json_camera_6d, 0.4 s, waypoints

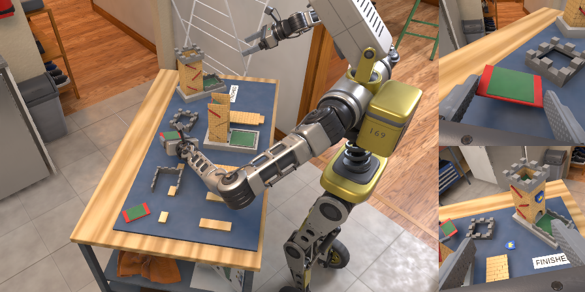R 106 -386 1420, -84 28 46, 16 -68 71, 95. L -174 -30 1394, -42 -31 86, 91 -12 40, 81. Base. Camera 1001, 0 -72 -69
{"right": {"position": [0.106, -0.386, 1.420], "rotation": [-0.511, -0.676, -0.531, 0.161, -0.682, 0.713], "gripper": 0.095}, "left": {"position": [-0.174, -0.030, 1.394], "rotation": [0.020, -0.944, -0.329, 0.909, -0.120, 0.400], "gripper": 0.081}, "base": [0.000, 0.000, 0.000]}

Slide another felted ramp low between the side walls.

{"right": {"position": [0.106, -0.386, 1.420], "rotation": [-0.511, -0.676, -0.531, 0.161, -0.682, 0.714], "gripper": 0.095}, "left": {"position": [-0.166, -0.038, 1.391], "rotation": [0.224, -0.935, -0.275, 0.952, 0.149, 0.269], "gripper": 0.071}, "base": [0.000, 0.000, 0.000]}
